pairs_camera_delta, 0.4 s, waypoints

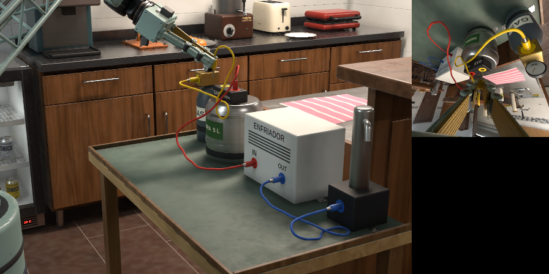R 7 -246 1927, 82 57 -5, 30 -35 89, 14. Camera 651, -1 -95 -30

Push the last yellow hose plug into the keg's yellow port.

position x=+32 y=+10 z=-1 rotation rx=-5.9 ry=-3.0 rz=-6.1 grip=-14
